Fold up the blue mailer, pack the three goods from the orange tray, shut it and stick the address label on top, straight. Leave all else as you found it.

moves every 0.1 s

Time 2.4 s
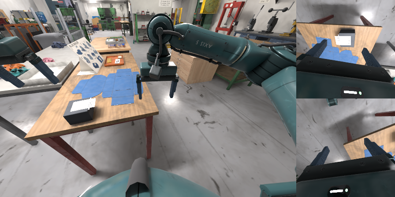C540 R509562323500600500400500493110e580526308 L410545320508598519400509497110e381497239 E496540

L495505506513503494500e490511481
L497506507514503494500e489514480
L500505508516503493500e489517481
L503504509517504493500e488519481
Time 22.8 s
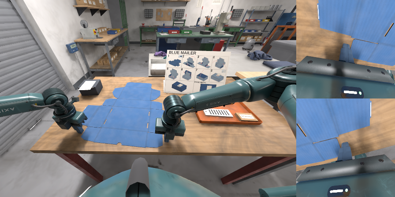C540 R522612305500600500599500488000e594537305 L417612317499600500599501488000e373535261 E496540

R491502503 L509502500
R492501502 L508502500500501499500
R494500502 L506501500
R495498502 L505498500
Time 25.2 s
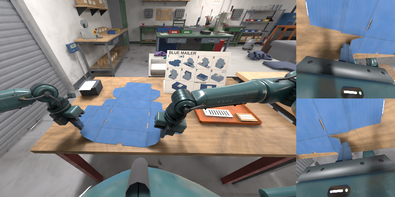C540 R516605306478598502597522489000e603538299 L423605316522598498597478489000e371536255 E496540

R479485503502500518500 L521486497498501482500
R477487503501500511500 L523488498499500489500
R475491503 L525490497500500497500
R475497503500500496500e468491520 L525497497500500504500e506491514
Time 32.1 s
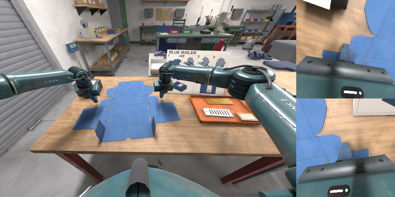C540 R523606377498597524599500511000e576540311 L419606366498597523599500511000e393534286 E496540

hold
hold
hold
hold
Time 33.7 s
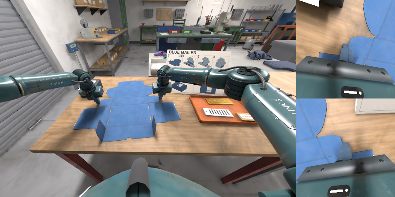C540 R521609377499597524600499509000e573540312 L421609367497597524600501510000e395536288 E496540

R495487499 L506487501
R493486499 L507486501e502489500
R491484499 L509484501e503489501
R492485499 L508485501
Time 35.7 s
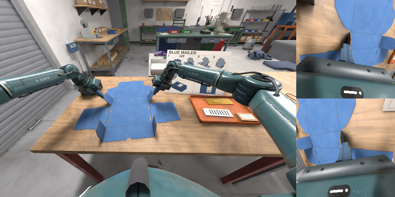C540 R508598376456588518589541519000e582545309 L434598369540588526591459498000e389540283 E496540

R475496498501501496500 L525497503500499504500
R477503498501502491500 L522504502499497509500
R478507498501503489500 L523507502499497511500
R478509499501503489500 L522509502499497511500e521489516
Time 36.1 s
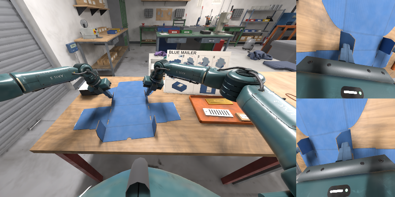C540 R498599375468593520594529516000e571542312 L444599370527593526596471502000e395537289 E496540

R479513498501503491500 L521513502499498510500e522493516
R482517498501502493500 L518517502499499507500e519497512
R486521499501501496500 L514521501500499504500e515505511
R490521499 L509520501
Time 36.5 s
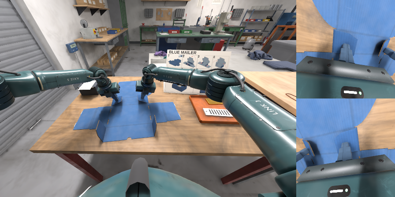C540 R490607374477595522597520514000e560543313 L452607370518595526598480504000e403535294 E496540

R498505500 L502506500
R506486501500500499500 L494487499500500500500
R520471502500501494500 L480470498499499505500
R531464503500502490500 L469464497498498510500
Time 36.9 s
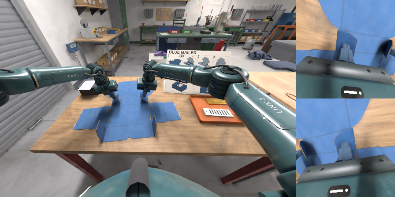C540 R496600375483596522598514513000e561540313 L446600370513596525599485505000e402533293 E496540

R537468501499502492500 L463468494497498508500
R539477497496501495500 L462477490496499504500
R542489488495501497500 L460489481494499502500
R546498480494501497500 L459498472493500502500
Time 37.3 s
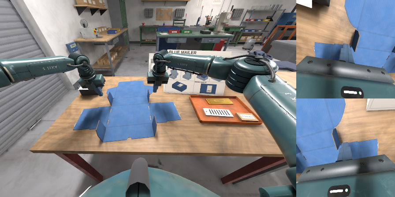C540 R514591372491598518599508511000e572533312 L429592363506598518599492508000e396528287 E496540

R548504476494500497500e542494489 L458504467494500502500
R547508474493500497500 L459507466494500502500
R546509473493500497500 L459509465493499502500
R546511473494500497500 L460510465493499502500e479502474
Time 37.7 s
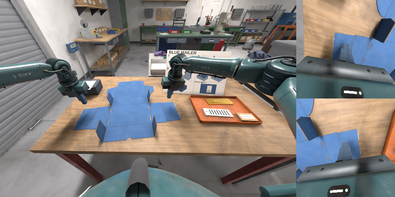C540 R534595360495600509599504510000e590532306 L411595348503600509599496509000e384529276 E496540

R543517474494500496500 L462517466493500503500e482504476
R538523477494501496500 L468523470494500502500e486507481
R526525483495501497500 L478525479495500502500
R514522490496500498500 L488521489496500501500
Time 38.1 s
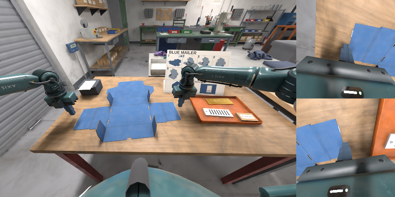C540 R547603352499600502600500509000e601535300 L400603338501600502600499509000e377531267 E496540

R505513496 L496513495
L499505499
R500500500
hold
hold
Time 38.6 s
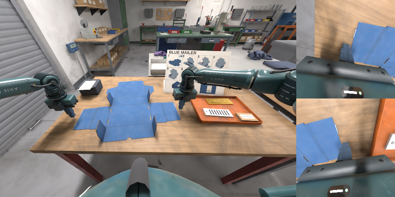C540 R549606351500600500600500509000e601536300 L399607337501600500600499509000e377532267 E496540

R501509501 L502509498500499501500
R501517502500499500500 L503517496
R500516502 L503516497
R498509501 L503509500
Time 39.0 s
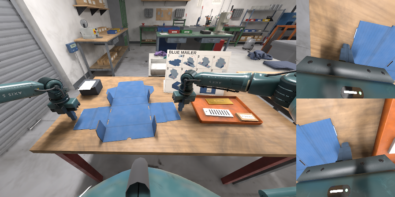C540 R549611352500600500599500510000e601539300 L400612336500600500599500510000e377534268 E496540

R495504499 L505504500
R493502499 L508503501
R493501499 L508502501
R495500500 L506501501
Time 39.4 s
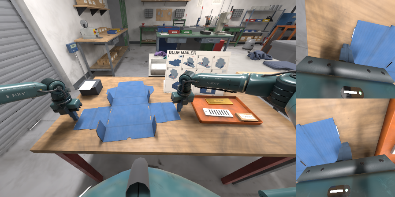C540 R547612352501600500599499510000e600539301 L401612336499600500599501511000e378534269 E496540

R497497500 L504498500
R498493500 L502494500500500499500
R498489500 L502489500
R497486499 L503486500
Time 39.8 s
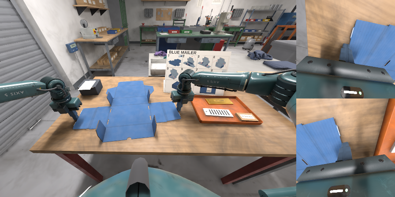C540 R547610352501600500599499510000e599538301 L402610336499600500599501510000e378533268 E496540

R496483499 L505483501
R494479500 L507479501
R491476500 L509476501
R487475499 L512475502
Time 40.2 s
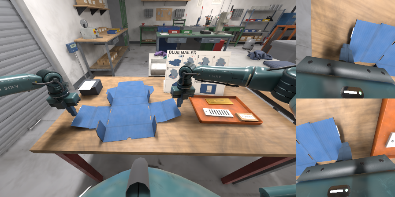C540 R545601351501600500599499510000e599535301 L404602336499600500599501511000e378531268 E496540

R484480498e492487503 L516480503
R481486498 L519486503e505491505
R479492498 L521492502e507493509
R482494498500500501530 L518493502500500499530e505495506
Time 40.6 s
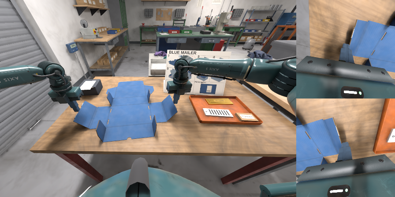C540 R538595351501600500599499510000e595530303 L411595337499600500599501511000e380527270 E496540

R499489500500500503500 L501489500500500497500e499496497
R516487502499500505500 L484487498500500495500e492500487
R524496503499500509500 L476496497501500491500e488507483
R522509502499500512500 L479510497501500488500
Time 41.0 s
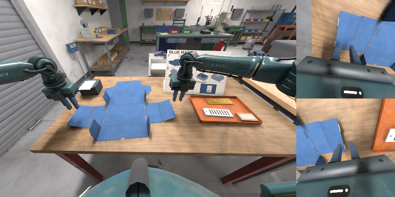C540 R542591351493600499599507510029e600530300 L406591336507600501599493511030e377527266 E496540

R511523501499500513500 L489523499501500486500
R501529500499500513500 L500528501502500487500
R498520500499500508500 L502520501501500492500
R499507500 L502507500
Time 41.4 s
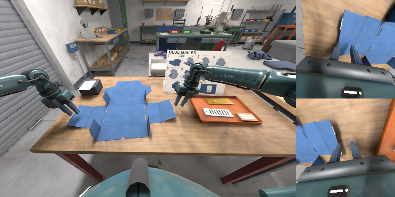C540 R545600351477597498597523510030e606538296 L404600336523597502597477510030e375534263 E496540

R499500500500500501500
hold
hold
R491507499 L485503502
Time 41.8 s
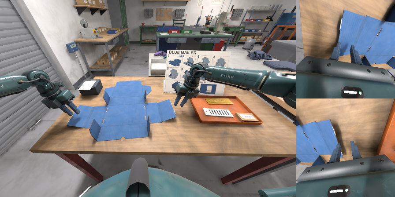C540 R544601351476597497596524510030e607538296 L404601336524597502596476510030e375534263 E496540

R483514498 L473508505500500499500
R483516498499501505500 L484515506501501494500
R486514499499502510500 L503518505502502490500
R488508499500502508500 L513511503501501493500
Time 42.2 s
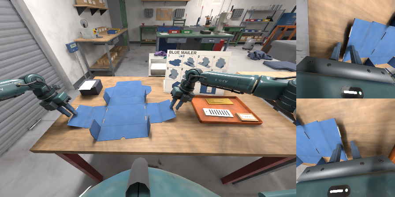C540 R539606351471596497595529509030e605542297 L398606338530595503595470509030e375537264 E496540

R485500499 L515502502
R485490499500500501500 L514492502
R487484499 L512485501
R485483499 L515482501
